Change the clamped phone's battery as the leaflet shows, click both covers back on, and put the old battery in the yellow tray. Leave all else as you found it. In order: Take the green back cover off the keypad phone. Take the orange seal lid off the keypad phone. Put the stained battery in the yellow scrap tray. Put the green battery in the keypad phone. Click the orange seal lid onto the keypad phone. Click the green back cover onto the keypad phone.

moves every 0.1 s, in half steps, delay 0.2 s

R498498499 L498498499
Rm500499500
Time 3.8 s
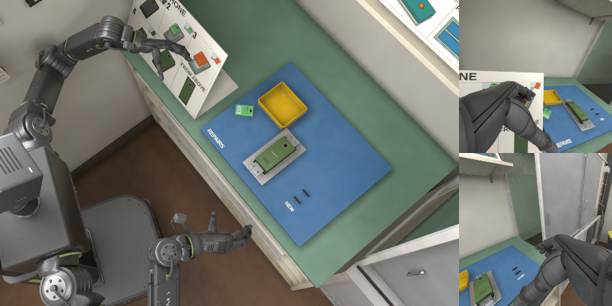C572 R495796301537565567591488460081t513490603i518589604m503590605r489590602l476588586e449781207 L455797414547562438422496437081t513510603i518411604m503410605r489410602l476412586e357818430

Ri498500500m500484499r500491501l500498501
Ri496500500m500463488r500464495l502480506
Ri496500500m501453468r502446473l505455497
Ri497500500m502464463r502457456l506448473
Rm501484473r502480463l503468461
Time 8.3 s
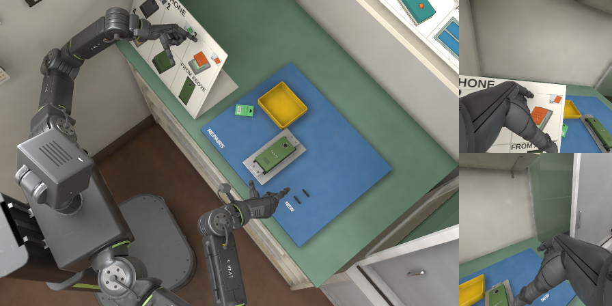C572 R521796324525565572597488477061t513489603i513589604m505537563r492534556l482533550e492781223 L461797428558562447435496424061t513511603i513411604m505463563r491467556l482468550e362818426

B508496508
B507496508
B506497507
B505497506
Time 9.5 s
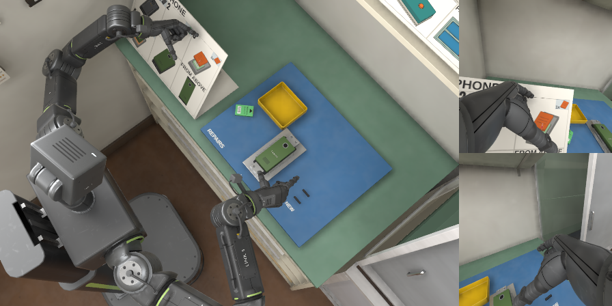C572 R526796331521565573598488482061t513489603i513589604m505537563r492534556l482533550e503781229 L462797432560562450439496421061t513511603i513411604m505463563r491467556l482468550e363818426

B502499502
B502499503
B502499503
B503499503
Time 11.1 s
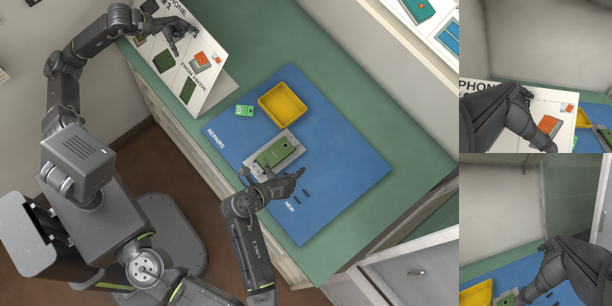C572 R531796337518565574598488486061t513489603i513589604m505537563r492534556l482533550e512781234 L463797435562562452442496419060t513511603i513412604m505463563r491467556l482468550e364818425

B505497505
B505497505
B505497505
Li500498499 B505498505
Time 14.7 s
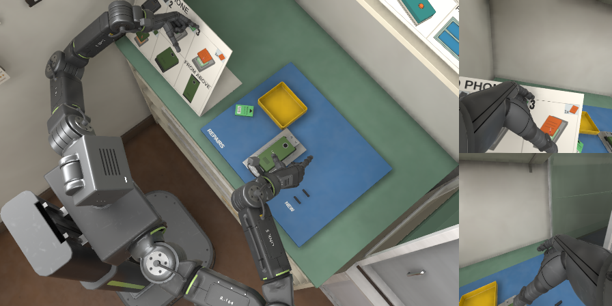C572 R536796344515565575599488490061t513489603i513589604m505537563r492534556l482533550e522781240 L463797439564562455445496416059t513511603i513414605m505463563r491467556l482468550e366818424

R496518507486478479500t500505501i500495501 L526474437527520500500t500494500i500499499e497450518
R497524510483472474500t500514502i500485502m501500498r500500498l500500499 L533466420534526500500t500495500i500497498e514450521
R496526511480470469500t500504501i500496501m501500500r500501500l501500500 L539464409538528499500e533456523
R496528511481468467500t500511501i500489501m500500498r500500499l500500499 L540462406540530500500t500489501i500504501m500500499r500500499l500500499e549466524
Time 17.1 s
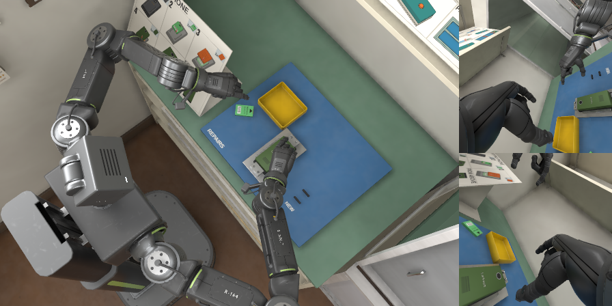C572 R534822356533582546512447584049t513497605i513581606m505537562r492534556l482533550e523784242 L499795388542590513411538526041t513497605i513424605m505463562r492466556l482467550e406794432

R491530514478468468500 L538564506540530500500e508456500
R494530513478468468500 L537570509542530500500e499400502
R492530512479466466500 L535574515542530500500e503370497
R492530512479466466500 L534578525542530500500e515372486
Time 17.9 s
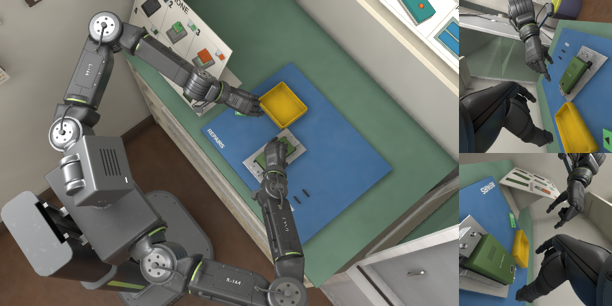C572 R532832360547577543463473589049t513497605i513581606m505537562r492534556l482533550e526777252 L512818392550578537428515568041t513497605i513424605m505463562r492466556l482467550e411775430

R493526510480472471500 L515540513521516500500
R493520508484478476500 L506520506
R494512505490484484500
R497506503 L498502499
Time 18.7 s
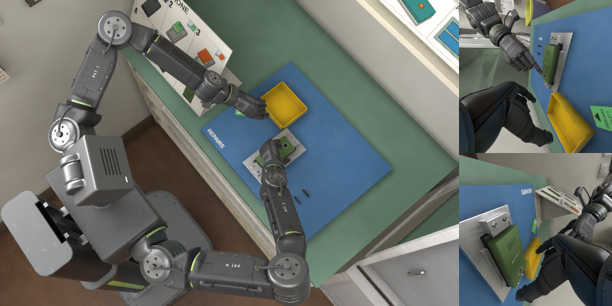C572 R532839363555571544439499579049t513497605i513581606m505537562r492534556l482533550e527768263 L517829397556570544439500579041t513497605i513424605m505463562r492466556l482467550e417768426

hold
hold
hold
R496498499 L496498499
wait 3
R492508500
R488520498
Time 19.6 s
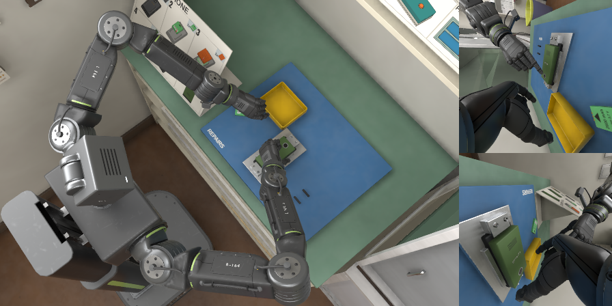C572 R531839363556571544438500579049t513497605i513581606m505537562r492534556l482533550e527768263 L517829397556571544439500579041t513497605i513424605m505463562r492466556l482467550e417768426

R484538499
R486552498t500503500i500499500
R488550498t500505500i500496500
R494538498t500505500
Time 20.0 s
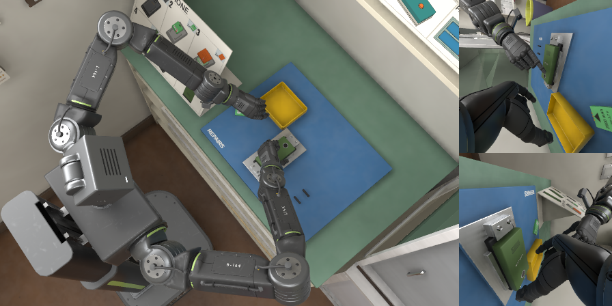C572 R530842363556571544438500579049t513497605i513581606m505537562r492534556l482533550e528771263 L517829397556571544439500579041t513497605i513424605m505463562r492466556l482467550e417768426

R496522499t500504500
Rt500504500i500497500
Rt500504500
Rt500504500i500497500
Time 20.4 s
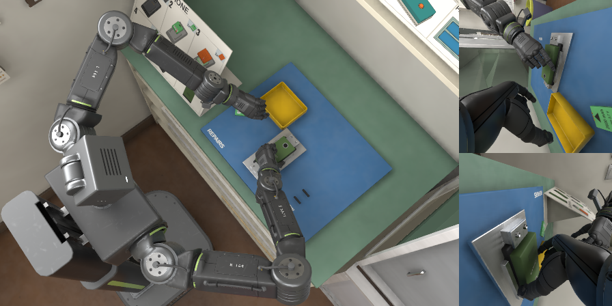C572 R529849363556571544438500579042t513503605i513577606m505537562r492534556l482533550e529778264 L517829397556571544439500579041t513497605i513424605m505463562r492466556l482467550e417768426

Rt500503500i500497500
Rt500499500
Rt500506500i500494500
Rt501524497i501477498m500500498r500500498l501501498
Rt503540490i503462491m500500497
Rt503544486i504458487r500500497
Rt504545484i505456485m500500497l500500498
Ri505456485m500500497r500500498
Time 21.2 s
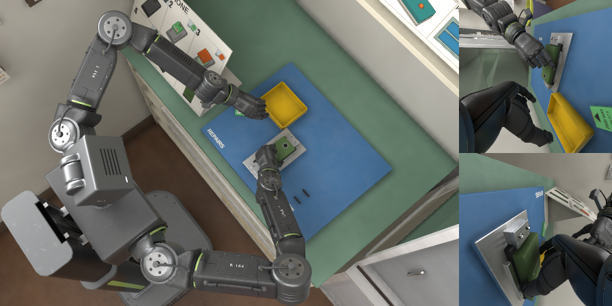C572 R529849363556571544438500579034t513508605i512572606m505537561r492534554l482533549e529778264 L517829397556571544439500579041t513497605i513424605m505463562r492466556l482467550e417768426

R496498499t504543485r500500498l500500498
R496496501m500500497r500500498l500500498
R496492501
R496488501m500500498r500500498l500501498
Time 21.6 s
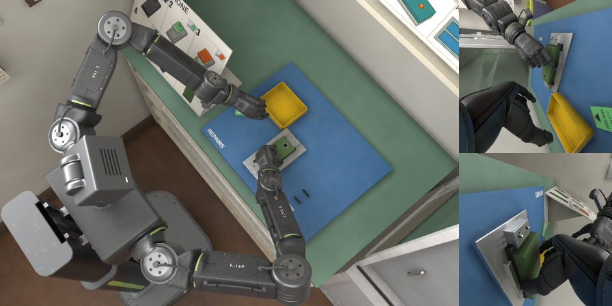C572 R529849363556571544438500579033t513510605i513573606m505537557r492534552l482533547e529778263 L517829397556571544439500579041t513497605i513424605m505463562r492466556l482467550e417768426

R496484501m500500498r500500498
R496480501
R496480499m500501498r500501498l500501498
R498484499
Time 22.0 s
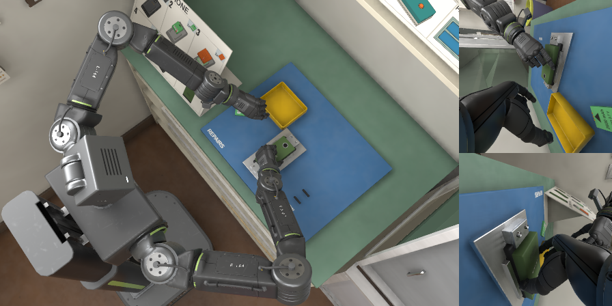C572 R529848363556571544438500579033t514510605i514573606m505537555r492534549l482534544e529777264 L517829397556571544439500579041t513497605i513424605m505463562r492466556l482467550e417768426

R500490500499500502500
hold
Ri504454485r500501500
hold
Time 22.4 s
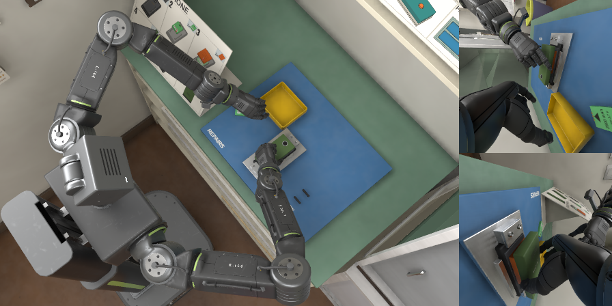C572 R529846363556571544438500579033t513510605i514574605m505538553r492535547l482535543e529775264 L517829397556571544439500579041t513497605i513424605m505463562r492466556l482467550e417768426

hold
R501486498t503535489i503461490r499501499
R509474499t502530492i502466493 L499498497
R539468497t501527494i501470495 L500498487
R576472497t501525495i501473496 L505498472e520494489
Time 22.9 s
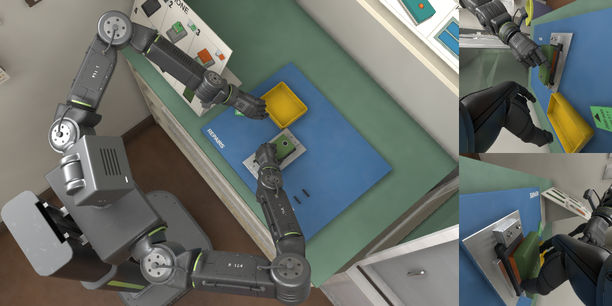C572 R529845363555571544438500579033t513510605i514574605m505538553r492536547l482535543e528774264 L517829397556571544439500579041t513497605i513424605m505463562r492466556l482467550e417768426

R611482495t501523496i502475497 L510498447e538492480
R632490493t501521496i502476497 L519498420
R641496491501502498500t501520497i502477498 L524500396
R643502490i502478498 L529502381
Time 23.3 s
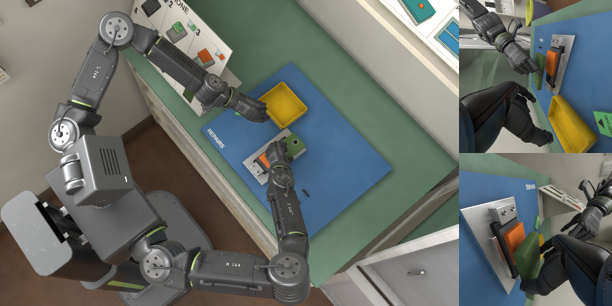C572 R539841363555571544438500579034t513509605i512574605m505538553r491536547l481535542e527769264 L518829393556571544439500579041t513497605i513424605m505463562r492466556l482467550e420767425

R630520492t501519497i502479498 L529510375
R615542494e516562536 L527524379
R581560494i501480498e517580526 L520548403
R550568495e514580517 L515566431
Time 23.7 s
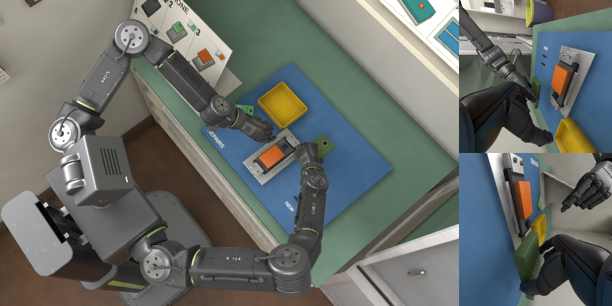C572 R562842362555571544438499579034t513508604i513573605m505538553r491536547l481535542e528768269 L523830376556571544438500579041t513497605i513424605m505463562r492466556l482467550e431769419

R522556496e509562511 L506566460
R506540500t500514499i501485499 L500552479
Rt500505500i500495500 L497530491
R498504499t500499500i500501500
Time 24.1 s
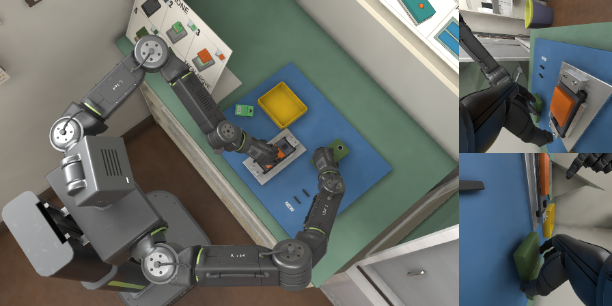C572 R573852361555571544438500579034t513509604i513573605m505538553r491536547l481535542e530779272 L526839362555571544438499579041t513497605i513424605m505463562r492466556l482467550e441778413

Rt500499500i500502500
Rt500499500i500502500 L498500499
Rt500498500i500502500
Rt500494500i500505500m500500501r500499501l500500501
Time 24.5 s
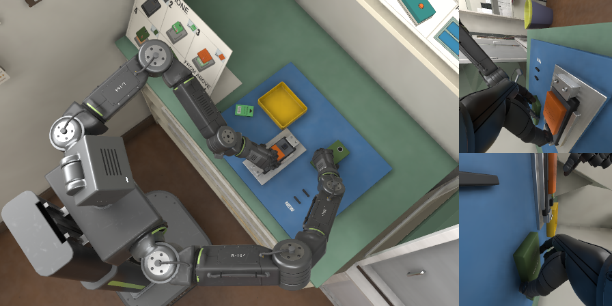C572 R574854361556571544439500579037t513506604i513575605m505538553r491536547l481535542e530782272 L526843361556571544439500579041t513497605i513424605m505463562r492466556l482467550e442782412

R496498501t500492500i500506500m500499505
Ri500504500m500498506r500500504l501498504
Rt500497500i500499500m500499506r500499503l501498505
Ri500498500m500500505r500499506l500499504 L497498501
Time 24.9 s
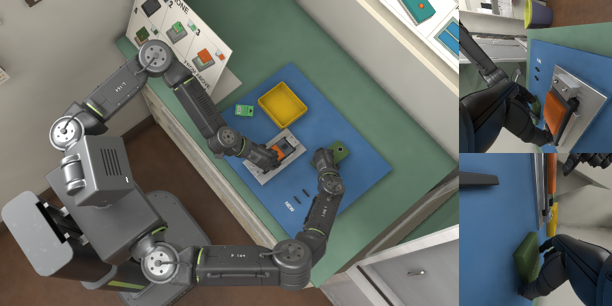C572 R574854361556571544439500579045t513501604i513580605m505537554r491535547l481535543e530782272 L526843361556571544439500579041t513497605i513424605m505463562r492466556l482467550e442782412

Ri500499500 L497498503
Rr500499504l500500501
Rm500500501r500500502l501500501
hold
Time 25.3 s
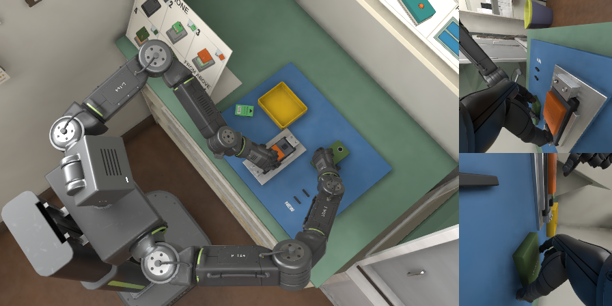C572 R574854361556571544439500579047t513498604i513580605m505536561r491534553l481534548e530782272 L526843361556571544439500579041t513497605i513424605m505463562r492466556l482467550e442782412

Rl500500501
Rl500500501
hold
R498492499 L498502499
R498480499 L497508501
R496458499499502502500 L497520501
R496434499498506506500e495456496 L497530503500498500500
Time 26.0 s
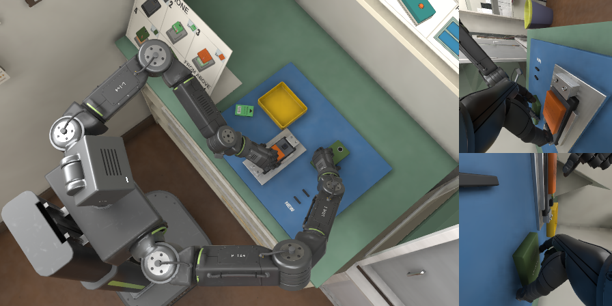C572 R574854361556571544439500579048t513498604i513580605m505536562r491534555l482533549e530782272 L526843361556571544439500579041t513497605i513424605m505463562r492466556l482467550e442782412

R492426500496512511500e492446498 L497532503t500496500i500505500
R488438498493520521500e490444505 L497528501
R484456497491526529500e489446515 L497518501t500496500i500505500
R485472495490532532500e489450522 Lt500497500i500505500
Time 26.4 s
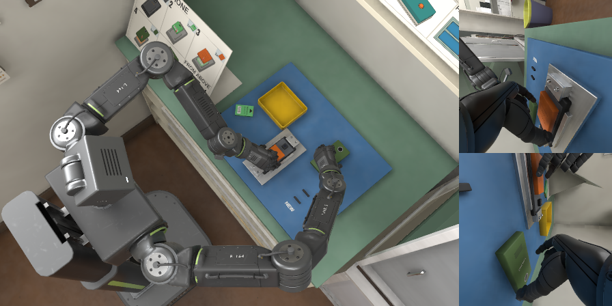C572 R573846361555572542441499581048t513498604i513580605m505536562r491534555l482533549e529775271 L526847362555571544438500578040t513496605i513425605m505463562r492466556l482467550e442785412

R485482495490534532500e491460522 Lt500497500i500505500
R485488495490534532500e493472521 Lt500497500i500501500
R485490495490534532500e495482515 Lt500497500
R485492495489534534500e496488513 Lt500496500
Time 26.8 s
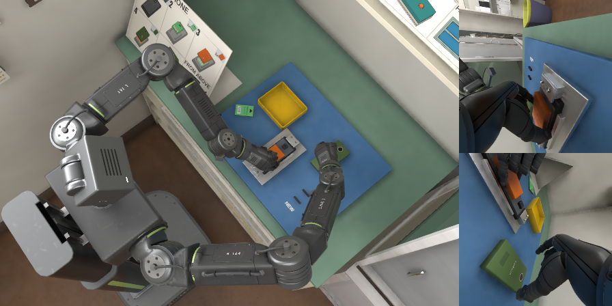C572 R571840360548583529455494589048t513498604i513580605m505536562r491534555l482533549e528767273 L526849362555571544438500578032t513492605i513431605m505463562r492466556l482467550e442787412

R485494495489534534500e496490513 Lt500496500
R485496495489534534500e496492511 Lt500496500
R485496495489534534500e498494514 Lt500492499i500509499r500500499
R485496493489534534500e498494514 Lt502476495i502526495m501500498r500500498l500500498
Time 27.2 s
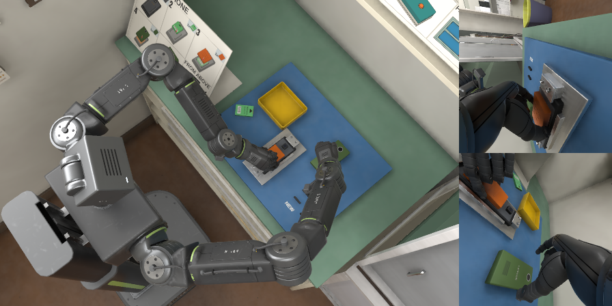C572 R569840358536592516474493596048t513498604i513580605m505536562r491534555l482533549e527764275 L526849362555571544438500578030t513489605i513430605m505463562r492466556l482467550e442787412

R485496493490532532500e498496512 Lt503462486i504540486m501500497r500500497l501500498
R485496495490530531500e498496514 Lt504459483i505542483
R487496496492526525500e500500513 Lt504457482i505543482m500500497r500500498l501499498
R490498497494520519500e501504509 L496498499m500500497r500500498l501500498
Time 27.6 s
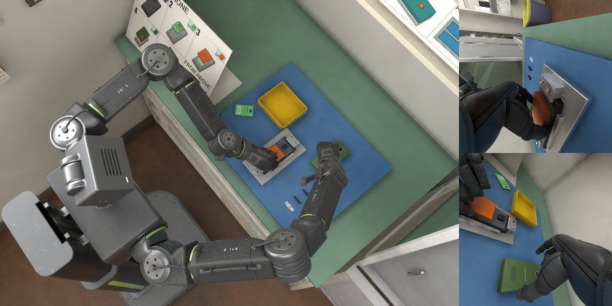C572 R566840357519598505494496600048t513498604i513580605m505536562r491534555l482533549e526762276 L526849362555571544438500578026t513487605i513432605m505463561r492466554l482467549e442787412

R494498498496512511500 L498496499i505544481r500500498
L498492499t505459482m500500497r500500498l500500498
R496498499 L498488499
L498482499m500500498r500500498l500500498
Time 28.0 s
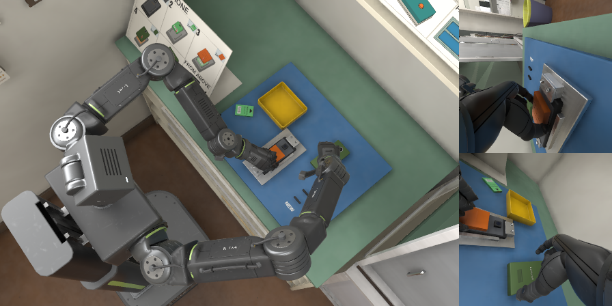C572 R564840356507600500507500600048t513498604i513580605m505536562r491534555l482533549e526762277 L526849362555571544438500578025t513485604i513431605m506463557r492466552l483467547e442787412

L496482499m500500498r500500498l500500498
L498482499
L497486501
Lt504461483i507546481m500499499r500499499l500499499
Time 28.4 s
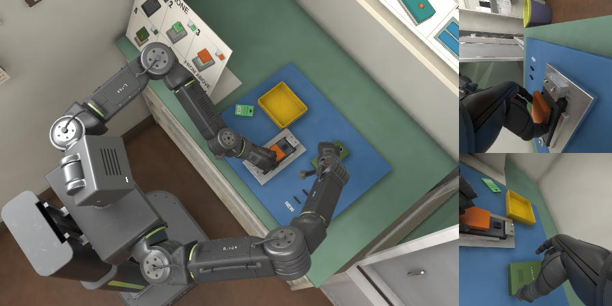C572 R564840356507600500507500600048t513498604i513580605m505536562r491534555l482533549e526762277 L526847362555571544438500578025t513484604i512431605m506463554r492466549l482467544e442785412

hold
hold
hold
Lr499499499l500499500e497514503
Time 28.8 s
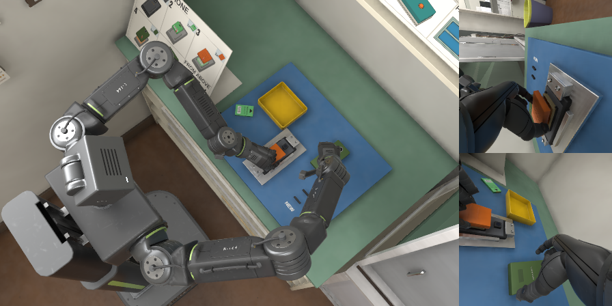C572 R564840356507600500507500600048t513498604i513580605m505536562r491534555l482533549e526762277 L526846362555571544438500578025t513484604i512431605m506463553r492466548l482466543e442784412

Re501508503 Le491542510
Le483568516
Le479586514
Le476590511
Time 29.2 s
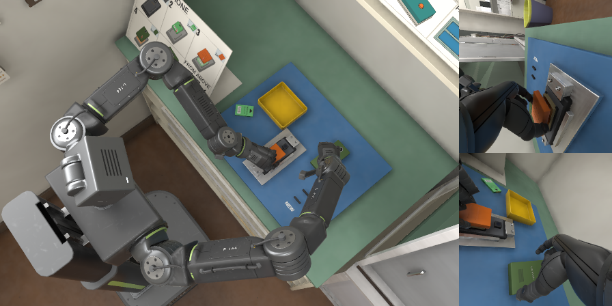C572 R564840356507600500507500600048t513498604i513580605m505536562r491534555l482533549e526762277 L526846362555571544438500578025t513484604i512431605m506462553r491465547l482465543e442786413

hold
hold
hold
hold
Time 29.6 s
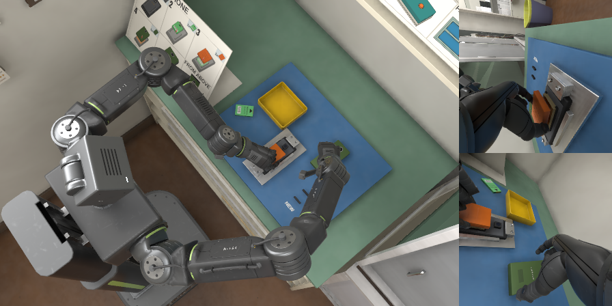C572 R564840356507600500507500600048t513498604i513580605m505536562r491534555l482533549e526762277 L526846362555571544438500578025t513484604i512431605m506462553r491465547l482465543e438799415

hold
Re504514493
R496498501e509528484
Re515546473 Lt503461483r500499499
Re516558469
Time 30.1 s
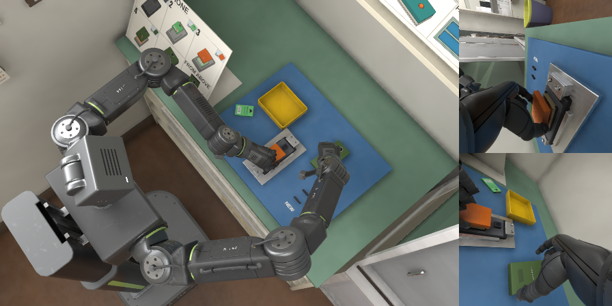C572 R564840356507600500507500600048t513498604i513580605m505536562r491534555l482533549e526762277 L526846362555571544438500578025t513484604i512431605m506462553r491465547l482465543e438800415

Re515564467
Re514574469
Re512576474
Re509578478
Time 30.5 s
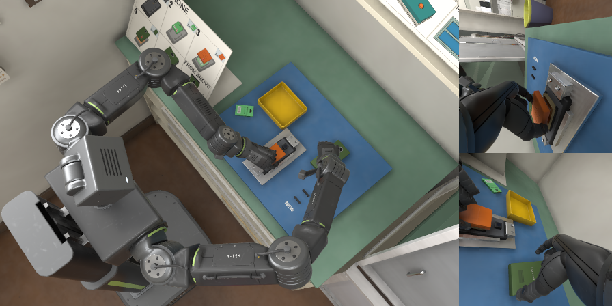C572 R564840356507600499507500600048t513498604i513580605m505536562r491534555l482533549e528770272 L526846362555571544438500578025t512484604i513430605m506462553r491464547l482465543e438800415

Re506580481
Re504580489 Le500498500
Re500578494 Le497506501
hold
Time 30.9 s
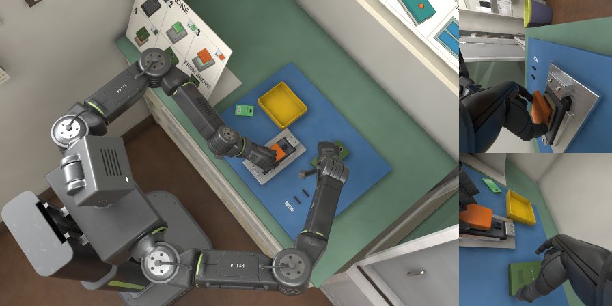C572 R564840356507600499507500600048t513498604i513580605m505536562r491534555l482533549e530782267 L526846362555571544438500578025t512484604i513430605m506462553r491464547l482465543e438800415

Re498536499
hold
hold
hold
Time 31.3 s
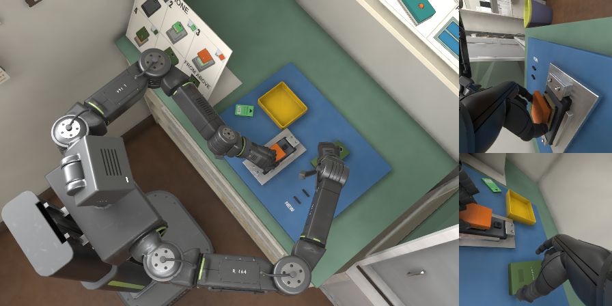C572 R564840356507600499507500600048t513498604i513580605m505536562r491534555l482533549e530792266 L526846362555571544438500578025t512484604i513430605m506462553r491464547l482465543e438801415

R498498499
Lt505462484i506544483
L498490499t504468489i505539488
L497480501t503472492i504534491e504476501
L495460515501498498500t502476493i505531493e500448508
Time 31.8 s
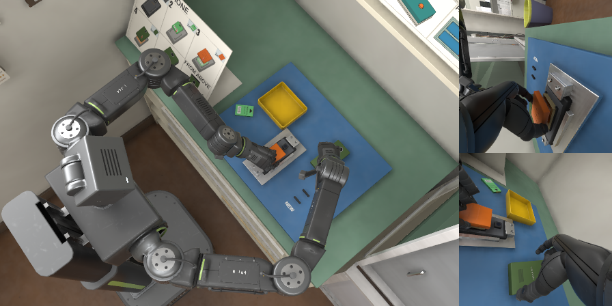C572 R564840356507600500507500600048t513498604i513580605m505536562r491534555l482533549e530793266 L526846362555571544438500578025t512484604i513430605m506462553r491464547l482465543e438801415

L491442535504494495500t501477494i505527494e490418518
L487426563509490492500t501478495i502525495e478394523
L482422584511486491500t502478495i501523495e468380523
L480420598514482490500t502479496i501522496e459372519
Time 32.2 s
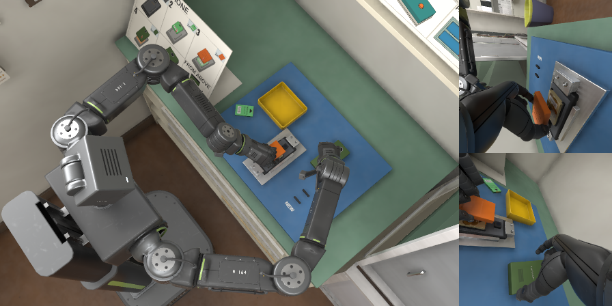C572 R564840356507600500507500600048t513498604i513580605m505536562r491534555l482533549e530792266 L526841364556570545437500578027t512486604i514432605m506462553r491464547l482465543e438794416

L480420605514480490500e450390518
L480420605514480490500t502480496i501521496e443416520
L480422605514482488500e441442521
L480422605514482488500t503480496e438458523
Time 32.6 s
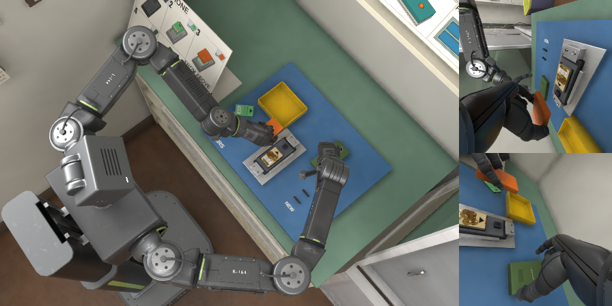C572 R564840356507600500507500600048t513498604i513580605m505536562r491534555l482533549e530793266 L523828378555563554431499572027t511487605i514433605m506462553r491464547l482465543e431775420

L480422605514482488500
L482420605514480488500
L482420605514480488500
L481426601514482488500t501480496i502519497
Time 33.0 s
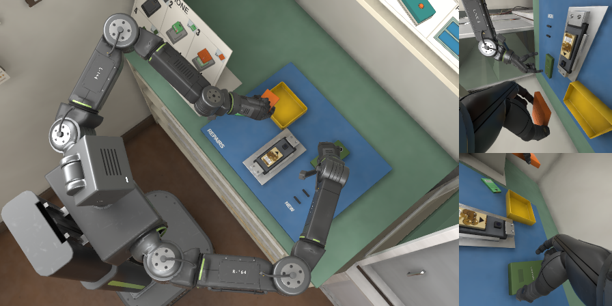C572 R564840356507600500507500600048t513498604i513580605m505536562r491534555l482533549e530793266 L521815396553555564424498565027t513487605i513433605m506462553r491464547l482465543e421766424

L482432593512484489500
L485446575509486490500
L489458555508490494500e477478499
L492474533e489482496
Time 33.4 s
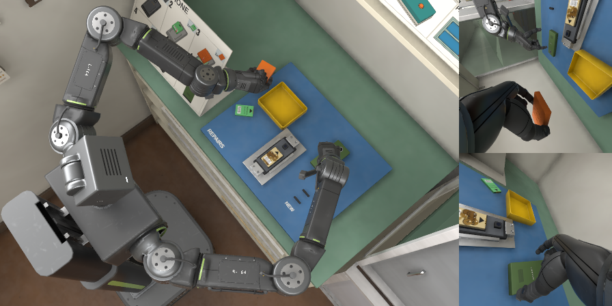C572 R564840356507600500507500600048t513498604i513580605m505536562r491534555l482533549e530793266 L518803413550546573418499557027t513487605i513432605m506462553r491464547l482465543e412762426

Le495486496
L497494503501498498500
L498498499
hold
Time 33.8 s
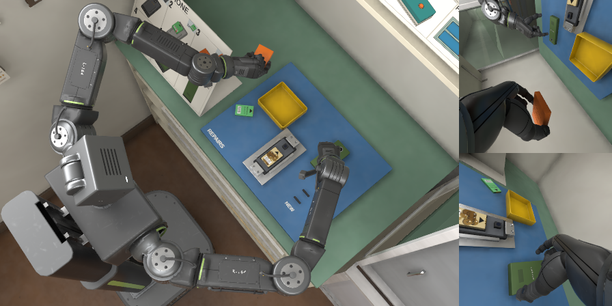C572 R564840356507600500507500600048t513498604i513580605m505536562r491534555l482533549e530793266 L517797420548543577415499553027t513487605i513432605m506462553r491464547l482465543e408760426

hold
R496498501
R490496505504498501500
R477490520513494504500
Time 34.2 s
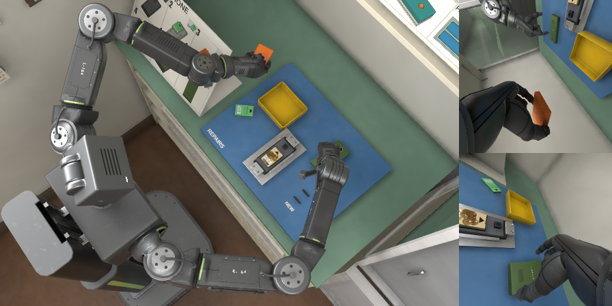C572 R564840356507600500507500600048t513498604i513580605m505536562r491534555l482533549e530793266 L517797420548542577415500553027t513487605i513432605m506462553r491464547l482465543e409760426

R461480538526488510500
R442466557541484515500e499514502
R427448572557482520500e496518492
R417428579572484524500e497518491
